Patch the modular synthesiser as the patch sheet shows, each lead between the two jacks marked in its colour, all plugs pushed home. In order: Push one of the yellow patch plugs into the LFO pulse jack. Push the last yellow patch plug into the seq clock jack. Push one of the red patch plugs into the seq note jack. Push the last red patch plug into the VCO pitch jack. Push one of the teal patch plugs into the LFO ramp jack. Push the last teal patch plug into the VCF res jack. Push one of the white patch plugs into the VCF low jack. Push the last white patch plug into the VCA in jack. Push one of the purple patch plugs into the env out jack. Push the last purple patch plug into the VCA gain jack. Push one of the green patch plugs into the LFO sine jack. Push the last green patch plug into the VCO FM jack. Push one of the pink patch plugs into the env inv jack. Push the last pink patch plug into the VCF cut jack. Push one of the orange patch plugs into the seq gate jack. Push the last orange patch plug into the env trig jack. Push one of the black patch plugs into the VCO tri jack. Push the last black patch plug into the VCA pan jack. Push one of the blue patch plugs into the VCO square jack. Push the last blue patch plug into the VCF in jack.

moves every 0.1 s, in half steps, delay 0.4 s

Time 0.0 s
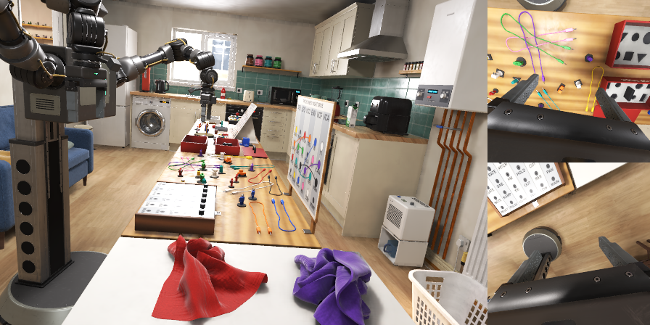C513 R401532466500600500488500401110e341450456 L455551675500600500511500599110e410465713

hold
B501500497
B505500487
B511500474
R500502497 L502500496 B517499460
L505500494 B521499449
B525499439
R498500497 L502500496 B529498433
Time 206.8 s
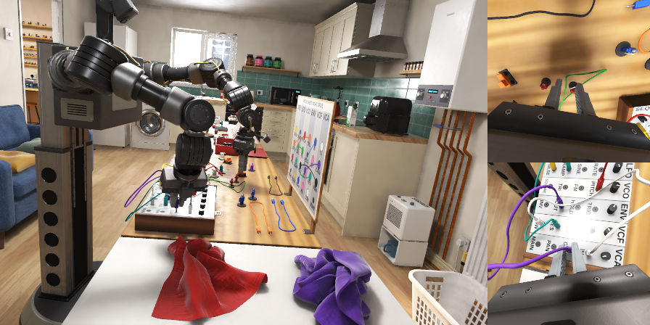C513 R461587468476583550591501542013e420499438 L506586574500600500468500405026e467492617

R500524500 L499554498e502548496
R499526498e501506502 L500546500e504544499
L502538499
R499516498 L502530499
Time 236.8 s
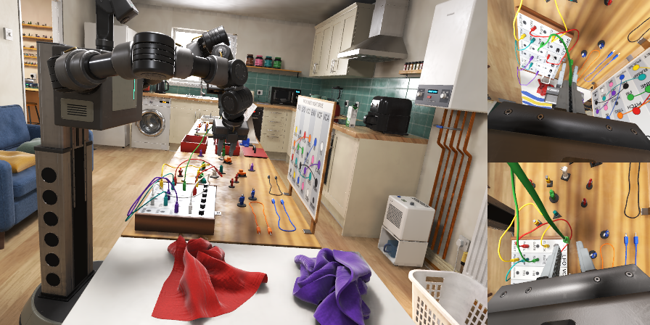C513 R489560530488587547597500526030e443490464 L484529541510591459597500525002e461464630

hold
R500500500498500501470
hold
R500498500500500500500
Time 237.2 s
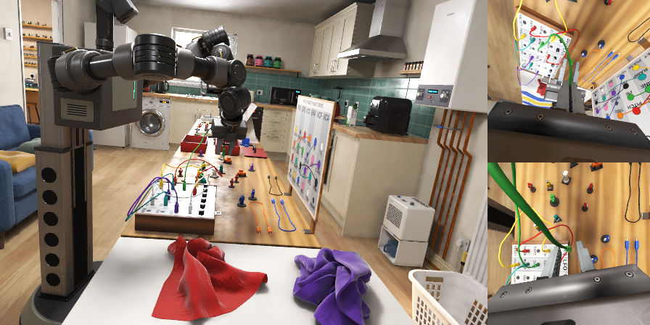C513 R488560532488587548597499525030e444490464 L484529541510591459597500525002e461464630

hold
hold
hold
hold
hold
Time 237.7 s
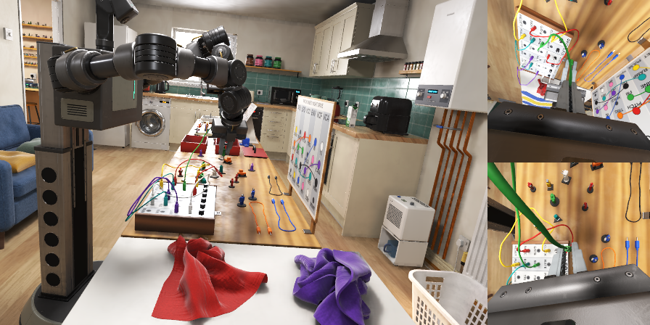C513 R488560532488587547597500525009e444490465 L484529541510591459597500525002e461464630

hold
hold
L500500500500500500524
hold
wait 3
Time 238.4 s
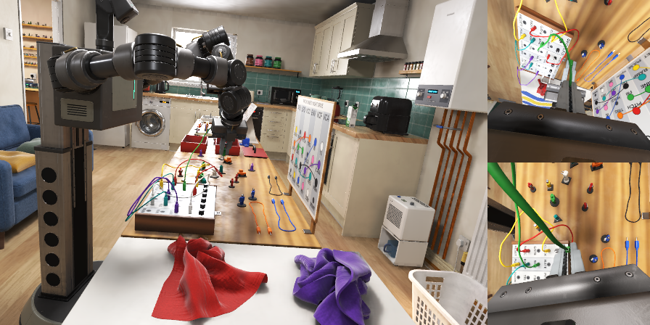C513 R488560532488587547597500525009e444490464 L484529541510591459597500525004e461464630

hold
R494500495500496500500 L498490504
R481500485501488502500 L497474512
R466500468501478502500 L491458527502500499500e487466525
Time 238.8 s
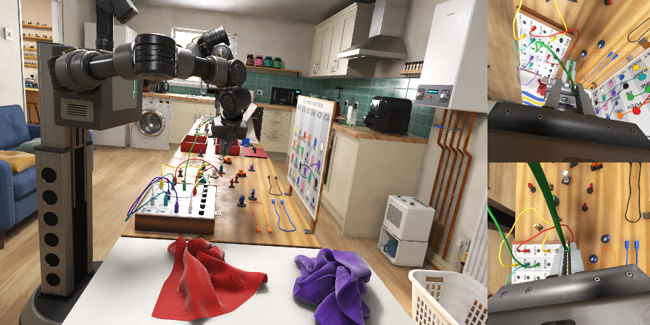C513 R488560532488587547597500525009e444490464 L484529541510591459597500525026e461464630

R452500456503468500500 L485452546503502500500e485460539
R436500443504458502500 L479466571508504501500e486466558
R424502430504448502500 L472498599512508503500e494484575
R419504423504444505500 L468526620515510504500e498496587
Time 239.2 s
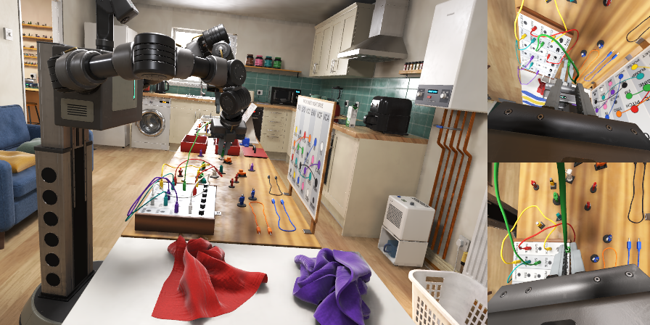C513 R485560529484587547595500532009e443489463 L484525543510591459597500525026e460461632

R419508423504444505500 L467538628518512504500
R429518433502452503500 L465536629518512504500
R446532446501462502500 L462536629521514504500
R462540463500474503500 L463536626520512503500
